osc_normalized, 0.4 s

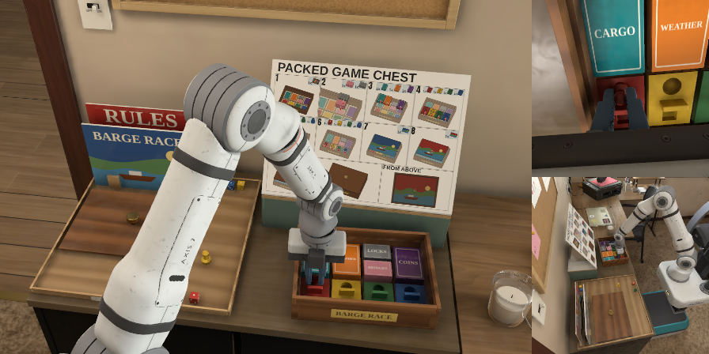R 441 -256 44, 0 -1 -100, 5 -100 1, 14. Base. Camera -395 -282 1007, 76 12 -64, 15 -99 0

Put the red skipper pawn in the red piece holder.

[-0.002, -0.003, -0.027, 0.000, 0.000, 0.000, 0.48, 0.000, 0.000, 0.000]
